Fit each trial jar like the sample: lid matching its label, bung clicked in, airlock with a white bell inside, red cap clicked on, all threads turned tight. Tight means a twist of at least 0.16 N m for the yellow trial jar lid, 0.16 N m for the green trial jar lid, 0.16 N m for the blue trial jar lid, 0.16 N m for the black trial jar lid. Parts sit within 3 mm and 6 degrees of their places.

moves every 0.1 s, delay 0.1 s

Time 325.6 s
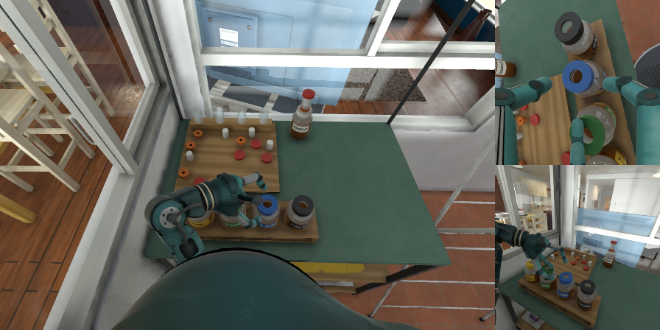C555 R508644322555580525442558443075t500453653i541523653m462522652e497650256 E492555

R495503485
R490503488m497502501
R487503492
R484502497m495503502
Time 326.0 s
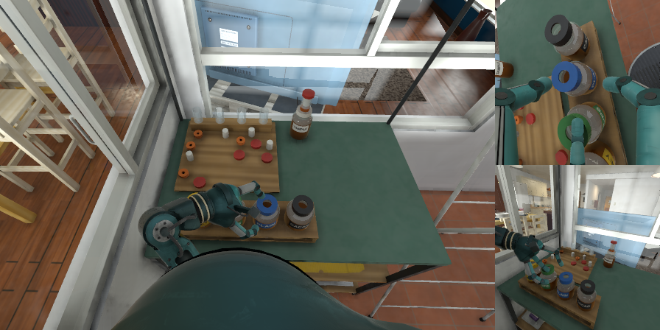C555 R504645317555580525442558443074t500453653i541523653m463521652e497650254 E492555

R483502501m493504502
R484502506
R486502511m490506501
R490502514m488507501
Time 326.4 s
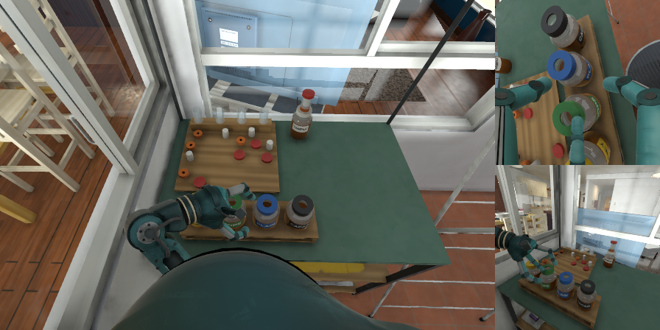C555 R498645318555580525442558443072t500453653i541523653m465520652e493650258 E492555

R494502516m487507501
R499503517m487508501
R503503517m487508501
R508503515m487507501
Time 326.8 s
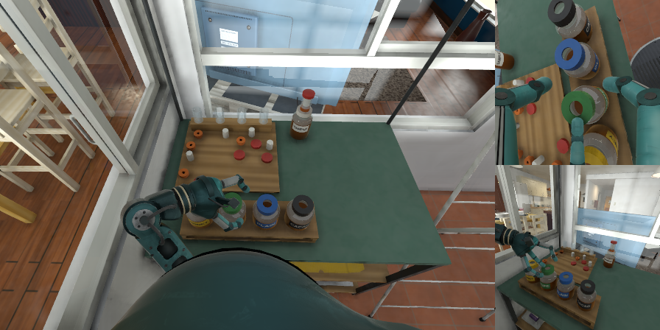C555 R496645324555580525442558443075t500453653i541523653m462522652e491649262 E492555

R512504513
R514504509m488507502
R516504505
R516504500m488507502
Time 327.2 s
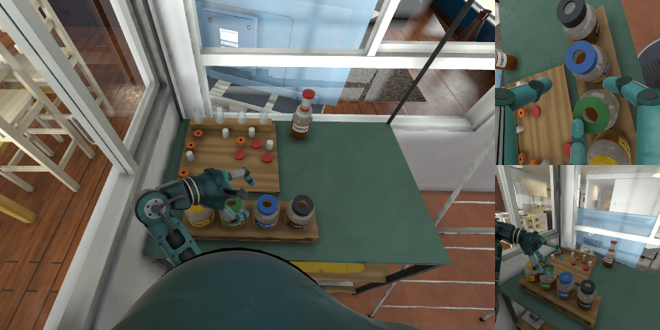C555 R501645328554580525442557443076t500453653i541523653m460523652e492649263 E492555

R516504496
R514505492
R512506489
R507506486m493504502
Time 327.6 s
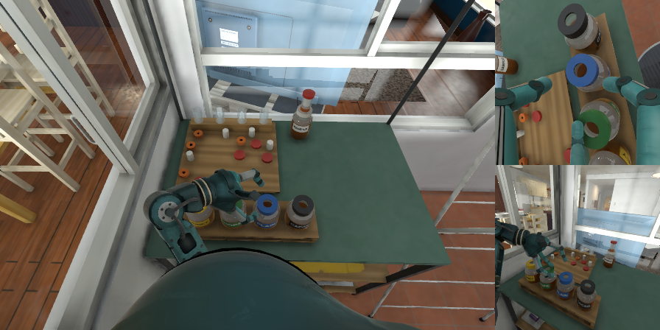C555 R507645326554580526441558443079t500453653i541523653m456525652e496650258 E492555

R503506484
R498506484m494503502
R493506486m495503501
R490506489m495503501
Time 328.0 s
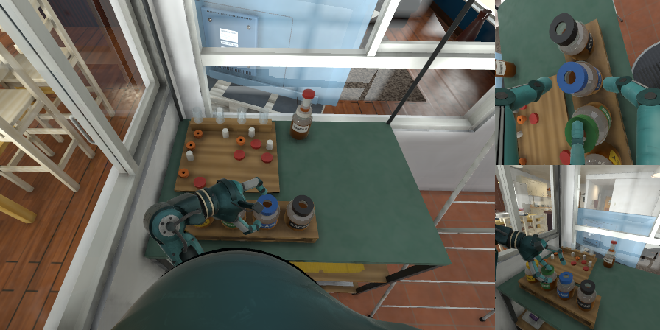C555 R507645319554580527441558444079t500453653i541523653m457525653e498650255 E492555

R487506492m495503501
R485506496m495503501
R485505500m495503501
R486505505
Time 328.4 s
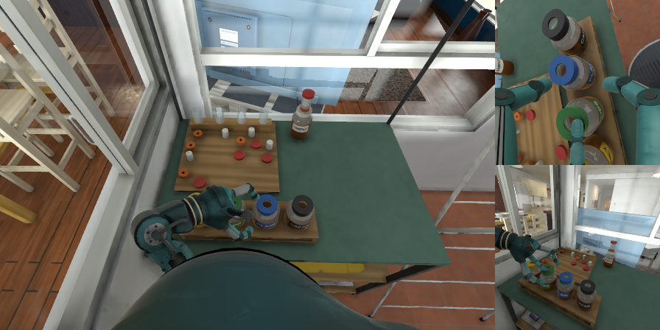C555 R501645317554580526441558444076t500453653i541523653m460523653e495650256 E492555

R487504509
R491503514m490506501
R496503516m489506501
R499503511m489507501
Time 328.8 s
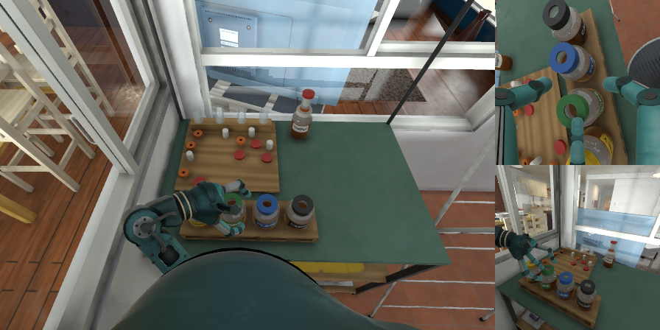C555 R497646321555580525442558443074t500453653i541523653m463522652e492649260 E492555

Rm488507501
hold
Rm488507501
R500504503
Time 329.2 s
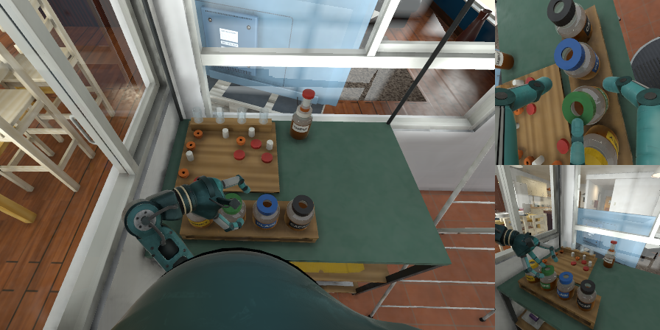C555 R496645323555580525442558443076t500453653i541523653m461522652e491649261 E492555

R501504508m488507501
R503505513
R507505513m488507501
R510505511
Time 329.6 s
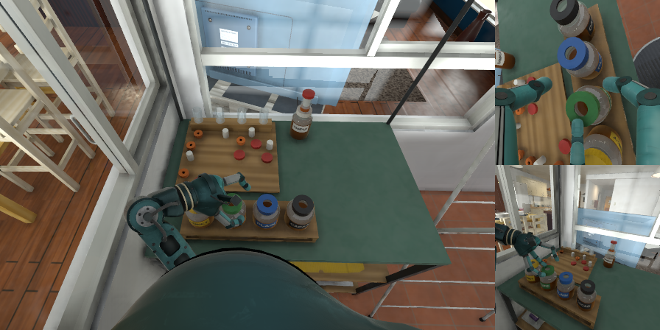C555 R497646326554580525442558443076t500453653i541523653m461523652e491649262 E492555

R513505508
R516505505m488507501
R517506501
R517507497m492505502
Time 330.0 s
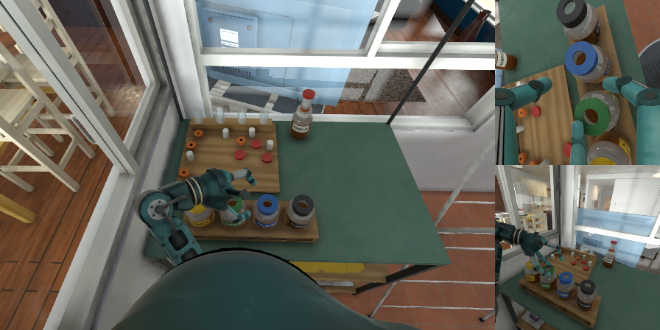C555 R502645328553580526441557443080t500453653i541523653m456526651e494649262 E492555

R516507493m495503503
R514508490m499500503
R511510492m504498503
R508510494495500496500m509495503
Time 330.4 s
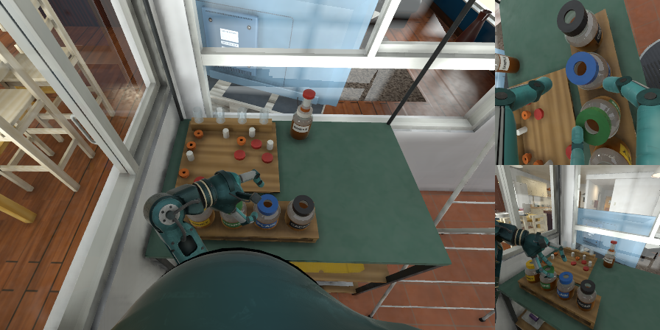C555 R506644326551581529440558445088t500453653i541523653m445531652e496650258 E492555

R508504497497494497500m513493503
R507500499498488499500m516491502
R496500502500486501500m519489501
R481502507503485503500m512493499
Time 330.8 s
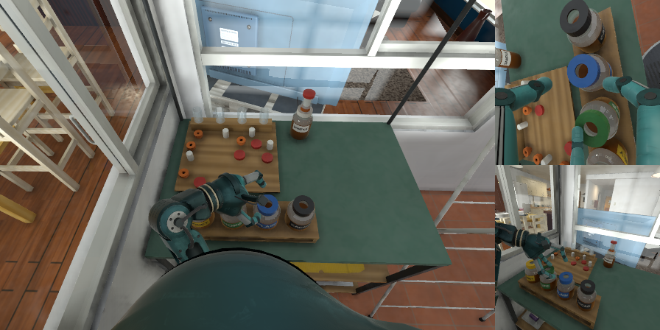C555 R507644325546582535445557439080t500453653i541523653m455526654e499651253 E492555

R472504510504485504500m503498498
R472505510504487504500m499501499
R483508507503492503500
R495511502501497501500m498501500
